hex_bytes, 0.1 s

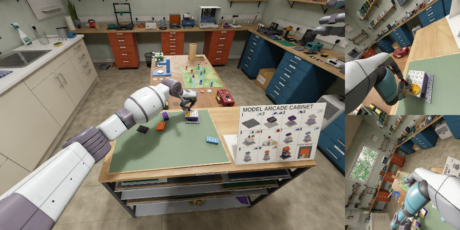R 382 52 407, -74 12 66, 65 38 66, 119, tips 21 -14 152, 30 130 154, 6 130 155. L 107 586 690, 5 99 11, -77 11 -63, 2, tips 23 -42 133, 27 -73 136, 9 -56 79. Camera 670, 0 69 73, 100 0 0

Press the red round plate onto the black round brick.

8008007FF8008008000008008008008008008008008008007FB8017FE800800800F177FF8258027F47CF7FE80080E826
